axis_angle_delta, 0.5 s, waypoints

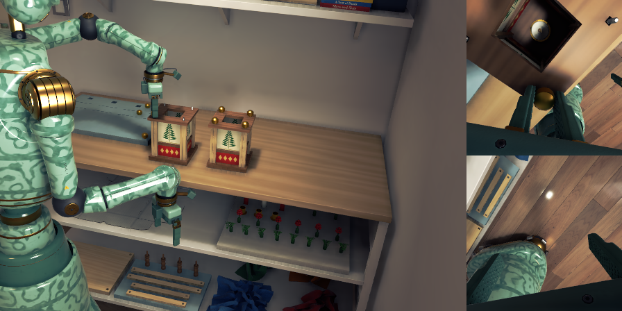R 371 -297 681, 0 0 -100, 0 -100 0, 110. L 497 3 972, 0 0 -100, -40 -92 0, 25. Base. Camera -242 -1365 1625, 56 68 -47, 79 -61 6

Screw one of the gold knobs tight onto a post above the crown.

right position: 0.0 0.0 0.0
left position: 0.0 0.0 0.0; rotation: -0.01 0.00 -1.00 62.8; gripper: 1.7
